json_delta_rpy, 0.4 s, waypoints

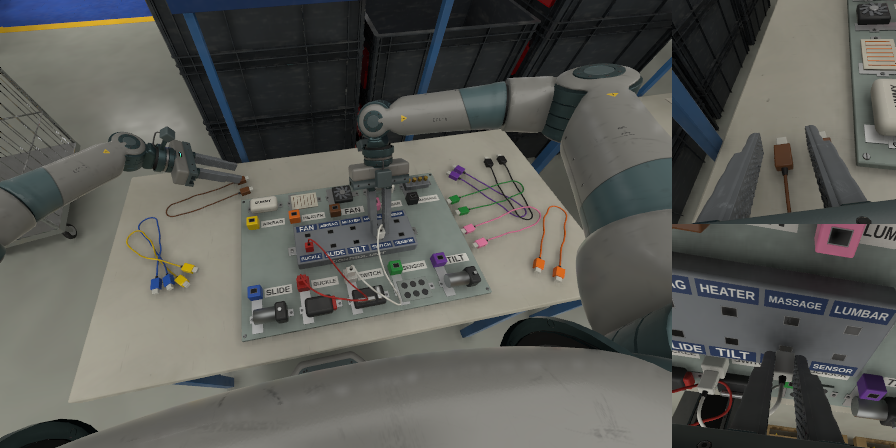R 452 -188 66, -53 1 -85, 0 -100 -1, 19. L 741 178 41, 19 -76 -62, -97 -25 0, 45. Base. Head -11 57. Camera 125 -13 645, 53 -10 -84, -19 -98 0

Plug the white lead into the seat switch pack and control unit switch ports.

{"right": {"position": {"x": -0.6, "y": -0.2, "z": -16.1}, "rotation": {"roll": -0.1, "pitch": -0.8, "yaw": 0.0}, "grip": 0.00}, "left": {"position": {"x": -0.3, "y": 0.2, "z": 0.1}}, "base": {"forward": 0.0, "left": 0.1, "turn_left": 0.0}}
